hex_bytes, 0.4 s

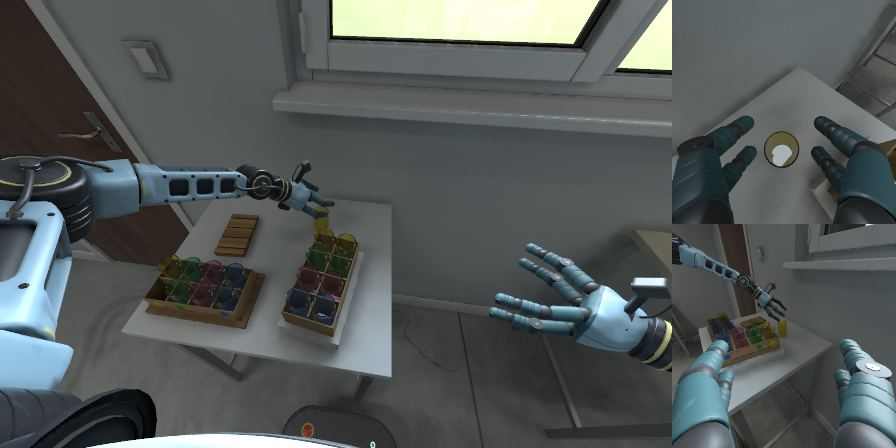R 296 362 194, -69 22 69, 71 2 70, 112, tips 19 -66 131, 19 66 131, -19 66 131, -19 -66 131. L -49 490 520, 59 68 44, 60 0 -80, 61, tips 19 39 131, 19 -39 131, -19 -39 131, -19 39 131. Base. Camera 626, 0 75 66, 100 0 0

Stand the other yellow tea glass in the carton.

8007FE7FD8008008000008008008008008008008008008008008008007EE80185C7FC7EB81973F800800800800800800800800800800800800800800800
